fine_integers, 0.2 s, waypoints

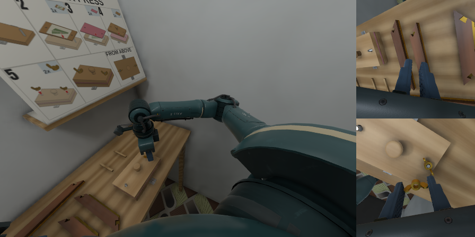R 403 -142 101, 1 -1 -100, 93 -36 1, 39. L 319 180 122, -1 -47 -88, 4 88 -48, 14. Base. Camera 98 -53 510, 63 -48 -61, -61 -79 0
40347,-14194,10068,25846,17650,23,3860,31926,17996,12249,-623,-30435,7693,1375,0,0,0

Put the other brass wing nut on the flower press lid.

39022,-8898,10166,23010,21214,49,3231,31911,17984,12248,-580,-30416,7696,1375,0,1,0
